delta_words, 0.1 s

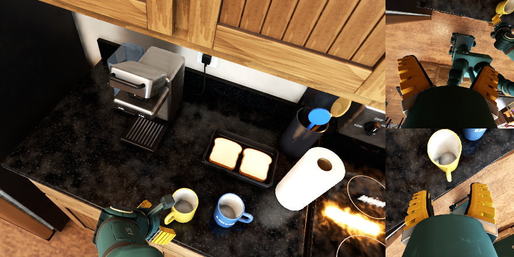R -34 680 183, 34 88 32, 69 -1 -73, 66. L -367 268 206, 0 100 0, 93 0 -36, 87. Camera 820, 7 81 58, 100 -9 0

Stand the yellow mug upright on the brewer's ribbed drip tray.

R left 1 down 18 away 1 tipaway 1 cw 1 tipright 1 close 1 L right 0 open 1
